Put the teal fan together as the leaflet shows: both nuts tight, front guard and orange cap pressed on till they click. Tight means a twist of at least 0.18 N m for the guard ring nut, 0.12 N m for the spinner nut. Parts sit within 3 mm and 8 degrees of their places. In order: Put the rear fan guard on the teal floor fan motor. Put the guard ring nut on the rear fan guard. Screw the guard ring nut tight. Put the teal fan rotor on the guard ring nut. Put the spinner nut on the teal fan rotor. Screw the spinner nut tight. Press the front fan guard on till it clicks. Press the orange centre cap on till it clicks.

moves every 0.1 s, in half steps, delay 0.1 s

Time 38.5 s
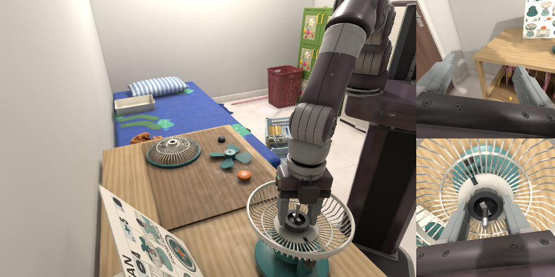C528 R545608351501600500599499486053e576506394 L674596341433508426431530566094e737537350

R501504502498614501500
R501504502498616500500
R501504502498616500500
R501504502498616500500
R501504502498616500500
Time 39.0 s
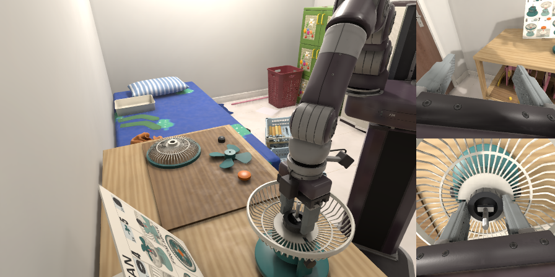C528 R545609351500600500522500403053e577506394 L674596341433508426431530566094e736537350

R501504502496614499500
R501504502496614499500
R502504500496616499500
R502504500496616501500
R502502500496616501500
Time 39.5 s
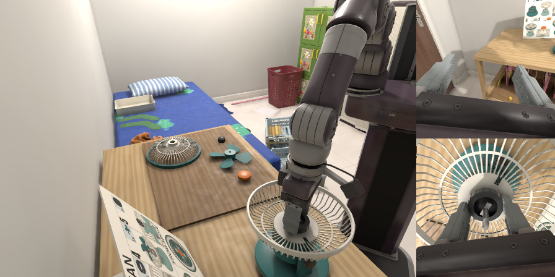C528 R545609351500600502431501428053e576507394 L674596341433508426431530566094e737537350

R502502500496616501500
R502502500495614503500
R500502500495606503500
R500502500498566501500
R500502502500524502500
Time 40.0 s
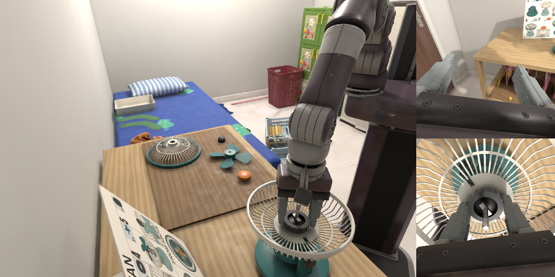C528 R545609351501600500403501525053e576507394 L674596341433508426431530566094e737537350

hold
hold
R500498502500500500500
hold
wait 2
R500498502500500500513
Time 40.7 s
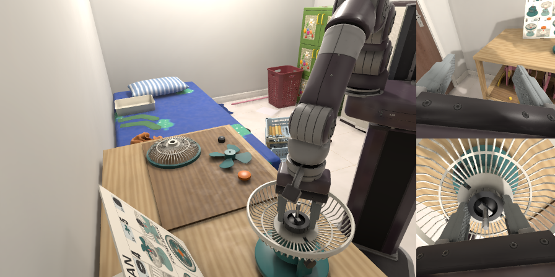C528 R545609351501600500407501536053e576507394 L674596341433508426431530566094e737536350

hold
R500500502500496500500
R501500502500460502500
R501500502500414502500
R501498502500388502500
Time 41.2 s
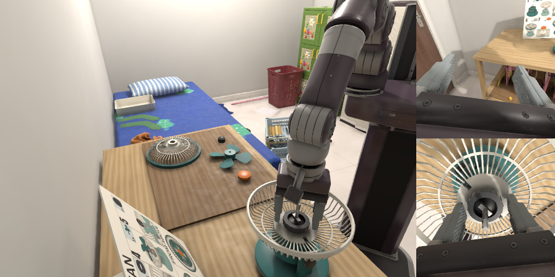C528 R545609351500600500401500515066e577507394 L674596341433508426431530566094e737537350

R500496502500384502500
R500496502502384500500
R501498502502384500500
R502500500502386500500
R500500502502386500500
